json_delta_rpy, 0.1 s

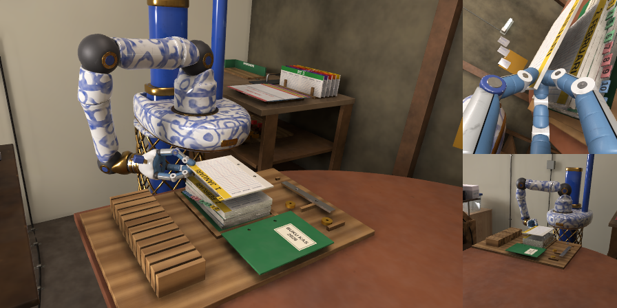R 282 -123 107, 71 70 10, 10 4 -99, 0, tips 0 -10 147, 5 5 145, -5 5 145. Base. Camera 1072 -516 524, -77 51 -39, 53 84 6

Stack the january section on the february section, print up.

{"arm": {"position": {"x": 0.0, "y": 0.5, "z": -3.7}, "rotation": {"roll": -0.4, "pitch": -0.6, "yaw": 0.2}, "grip": 0.20}}
